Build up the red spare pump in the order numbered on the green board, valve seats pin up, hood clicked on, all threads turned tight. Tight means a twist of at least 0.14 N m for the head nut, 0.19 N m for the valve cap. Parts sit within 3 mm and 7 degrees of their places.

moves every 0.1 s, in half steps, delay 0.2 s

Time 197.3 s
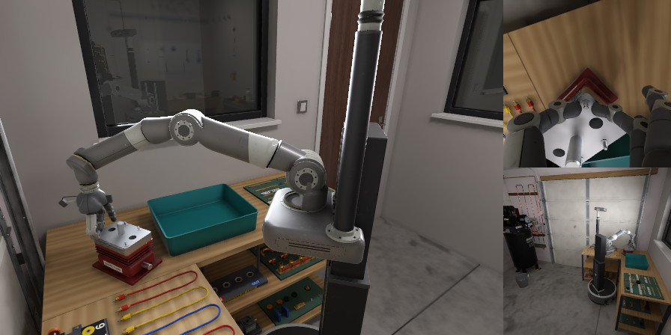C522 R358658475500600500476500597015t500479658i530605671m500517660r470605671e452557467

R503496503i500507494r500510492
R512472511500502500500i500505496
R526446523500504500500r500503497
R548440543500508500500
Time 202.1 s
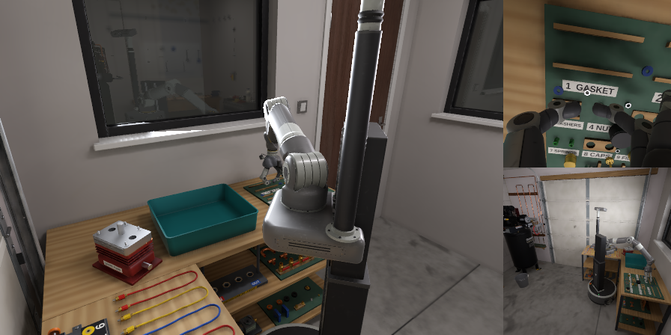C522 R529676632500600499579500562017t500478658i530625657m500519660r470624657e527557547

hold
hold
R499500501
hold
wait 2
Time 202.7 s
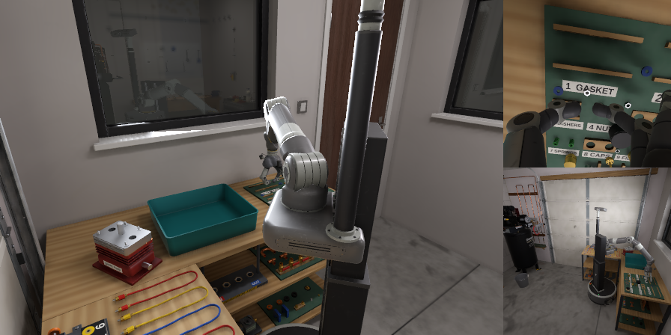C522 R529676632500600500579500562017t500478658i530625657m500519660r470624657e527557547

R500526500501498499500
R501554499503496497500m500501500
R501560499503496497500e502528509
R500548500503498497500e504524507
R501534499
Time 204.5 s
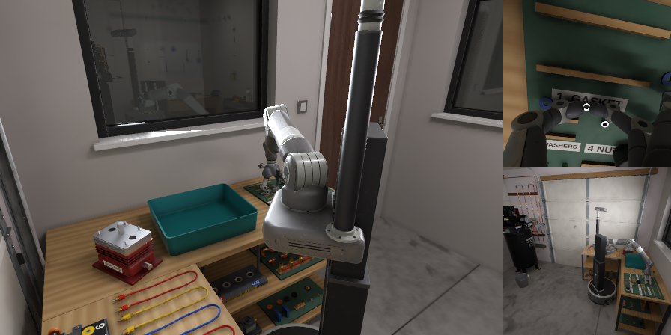C522 R530691632502600502577497564007t500483658i530624658m500514660r470624658e527565550

Ri500492506r500492506
Rt500503499i500492506r500492506
Ri500492505r500492505
hold
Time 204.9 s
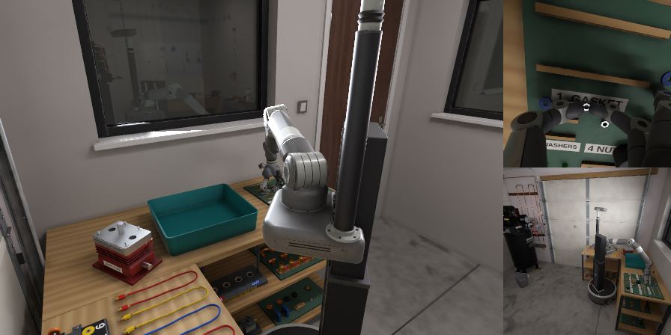C522 R530690632502600502577497564006t500483657i530615665m500512660r470615665e527565550

hold
R497500497t500503499i500492505r500492505
R497492497
R499486499i500492505r500492505
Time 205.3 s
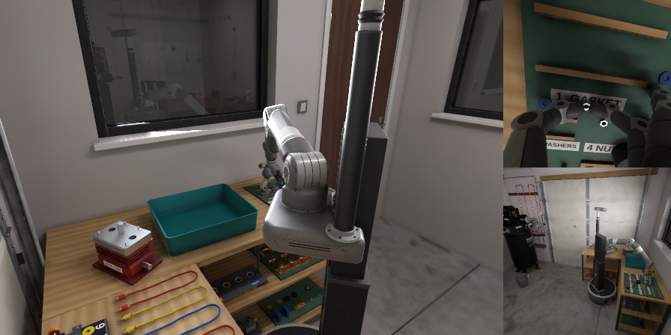C522 R530690633503600503577496564006t500483658i530610668m500512660r470610668e527565550

R497478497
R491460490499492501500
R479448476500484500500
R464452457500476500500
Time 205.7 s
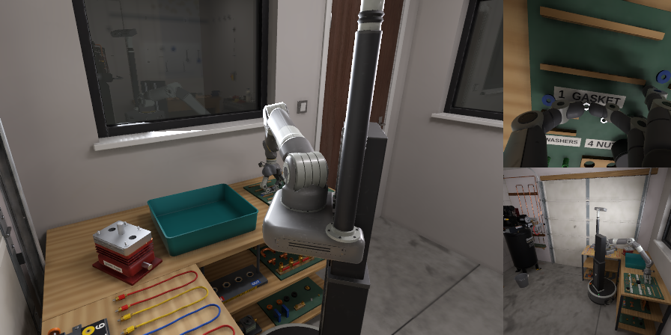C522 R530687632503600502577497564006t500484658i530602673m500513660r470602673e527562549

R454462442499468501500
R450468437499462501500
R450468437499462499500
R450468437499464499500
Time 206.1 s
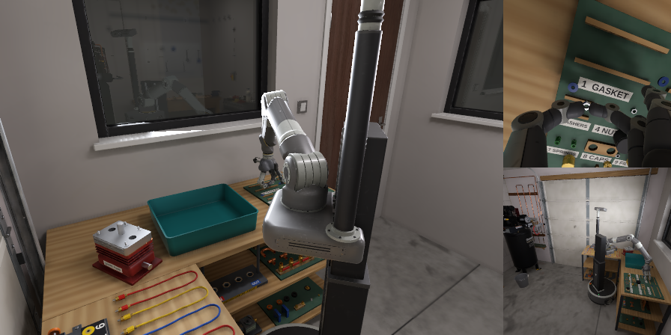C522 R522677623502600503564497577006t500484658i530602673m500513660r470602673e524548543

R450468437497464500500
R450468437497462500500
R450468437499462501500
R450468437499464501500
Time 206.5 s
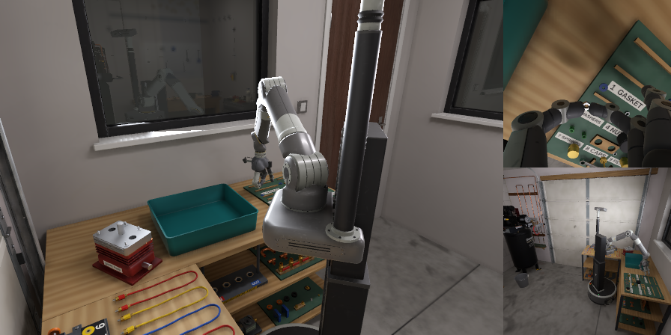C522 R511670609501600503539497592006t500484658i530602673m500513660r470602673e521535534

R450468437497464500500
R450468437497464500500
R450468437499462499500
R451470439499462499500
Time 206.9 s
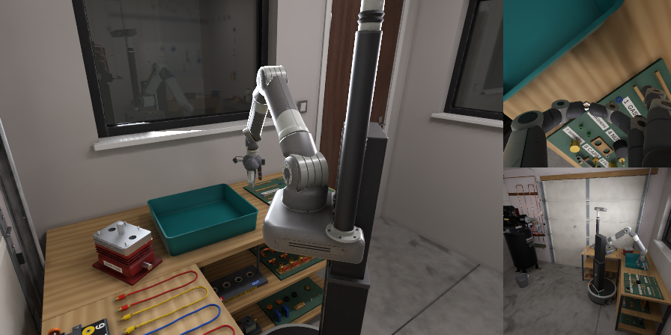C522 R500663595500600503511497599006t500484658i530602673m500513660r470602673e519524525

R448472439499464501500
R451478439499464501500e503474470
R450482437497464500500e500478473
R450486437499462499500e495482473
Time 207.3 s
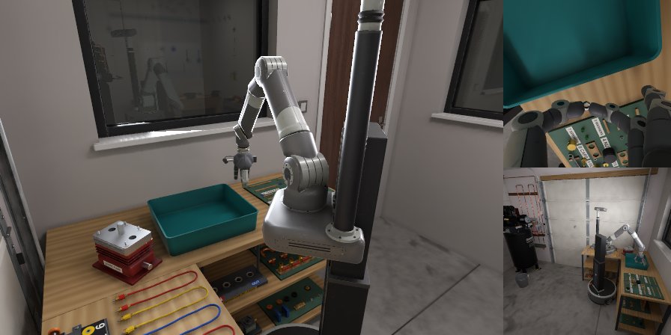C522 R489656581499600503482497598006t500484658i530602673m500513660r470602673e518516516

R449488436499462499500
R450486437497464500500
R451486439499464501500
R451488439500464500500
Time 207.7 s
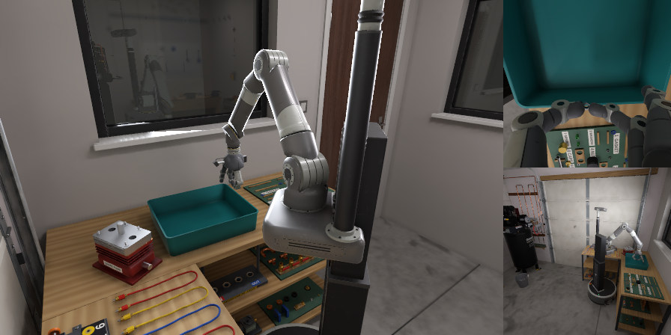C522 R478653567499600502454498589006t500484658i530602673m500513660r470602673e517512509

R450488437499462499500
R448488439497464500500
R448488439499464501500
R451488439500462500500
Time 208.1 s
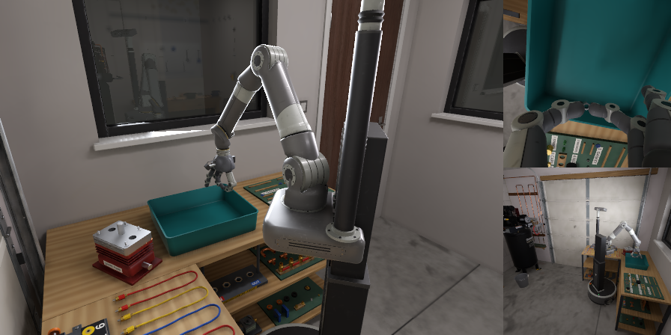C522 R467650553499600502430498572006t500484658i530602673m500513660r470602673e515509503

R450486437500462500500
R450486437497464500500
R450488437497464500500
R448488439500464500500
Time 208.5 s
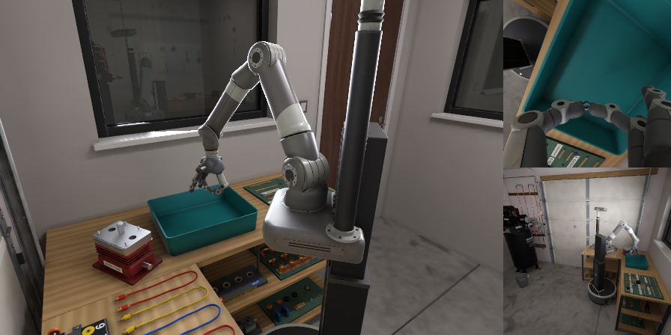C522 R455647539499600501413498548006t500484658i530602673m500513660r470602673e513507498

R450488437500464500500
R450488437500462500500
R450488437500462500500
R450488437499464501500
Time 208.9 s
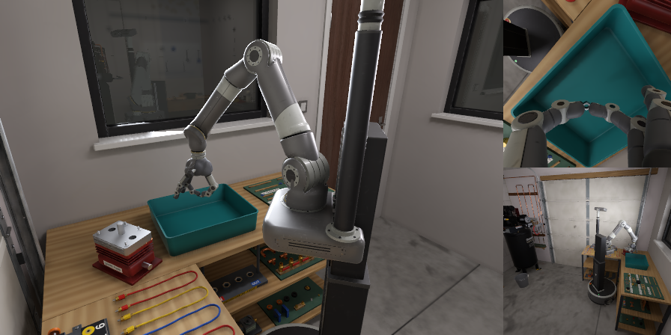C522 R444644525499600500402499522006t500484658i530602673m500513660r470602673e509506495

R451488439499464501500
R451488439500464500500e482508497
R448488439500464500500
R450488437499462499500
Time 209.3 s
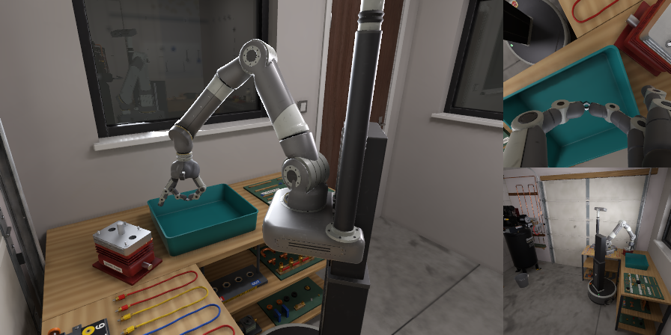C522 R433641510499600500400499492006t500484658i530602673m500513660r470602673e505507492

R450486437500462500500
R450486437500464500500
R451488439500464500500
R450492440499464501500
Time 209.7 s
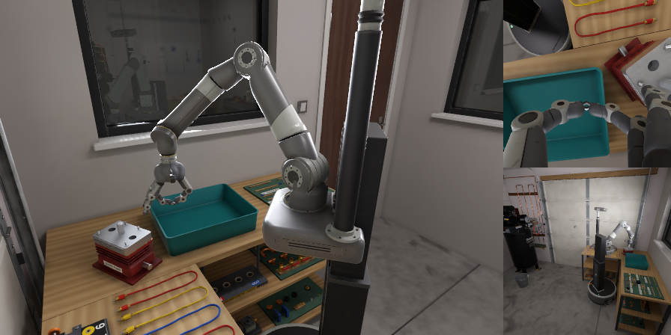C522 R422639496499600500407499464006t500484658i530602673m500513660r470602673e500509491

R448496439499464501500
R450506437500462500500
R450516437500462500500
R450524437501464501500
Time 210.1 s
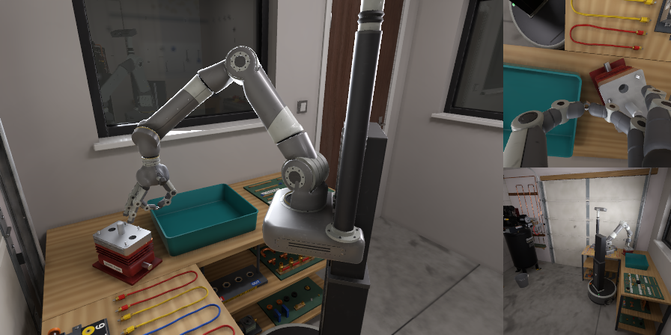C522 R410637482500600499421499439006t500484658i530602673m500513660r470602673e493513489

R450528437501464501500
R451528439499464501500
R454528442500464500500
R462524454500470500500
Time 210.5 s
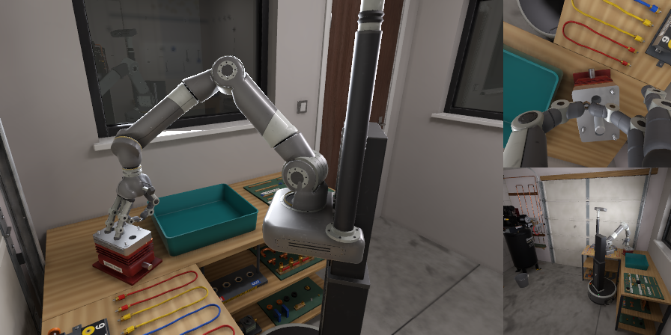C522 R398642466500600500445500417006t500484658i530602673m500513660r470602673e478523486

R471516464500480503500
R487508482500490503500
R497502497
hold
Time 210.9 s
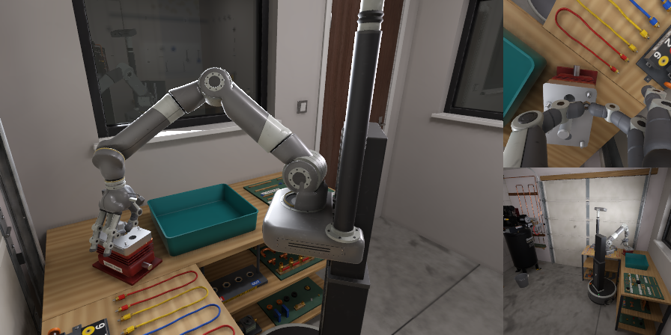C522 R391647457501600500462500408006t500484658i530602673m500513660r470602673e472528483

hold
hold
hold
hold
R501500499
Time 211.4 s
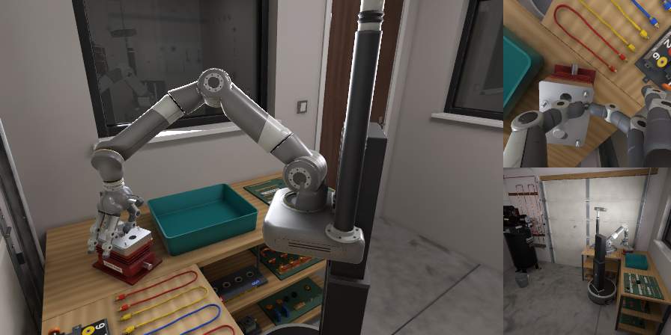C522 R390647457500600500463500407006t500484658i530602673m500513660r470602673e472528483

hold
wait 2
R501516501
R503530503e490516509
R503530503
